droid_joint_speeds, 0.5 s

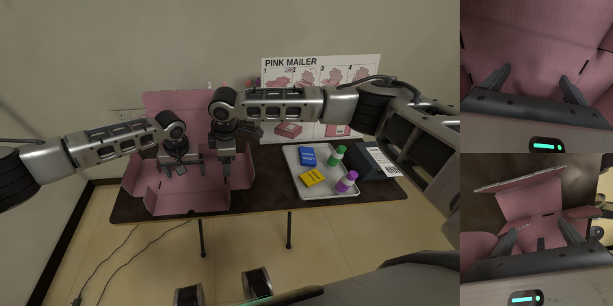R joints 75 25 -91 91 75 -82 -15, 447 -73 74, 3 0 -100, -99 12 -3, 83. L joints 69 18 -92 77 72 -77 54, 468 59 15, 1 0 -100, 12 99 0, 100. Torso joints 379. Base. Head -12 50. Camera 111 -16 512, 63 -13 -76, -21 -98 0

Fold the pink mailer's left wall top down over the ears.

[0.09, 0.05, 0.07, 0.18, 0.07, -0.13, 0.10, 0.24, 0.00, 0.00, 0.00, 0.01, 0.00, 0.00, 0.01, 0.09, 0.000, 0.000, 0.000, 0.000, 0.00, 0.00]
